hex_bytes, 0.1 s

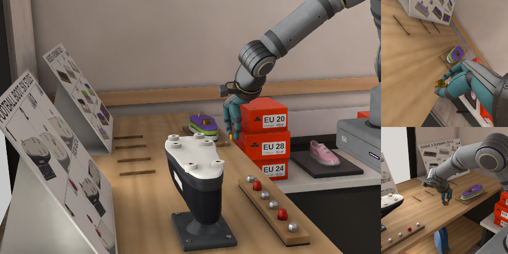R 93 321 1252, 0 100 0, -32 0 95, 10, tips 13 23 104, 14 54 105, 6 38 53. Base. Camera 396, -1 23 97, 100 3 0

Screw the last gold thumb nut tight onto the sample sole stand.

7E48E07BF7FF7F97E6FFF800800800800800800800800800800800800
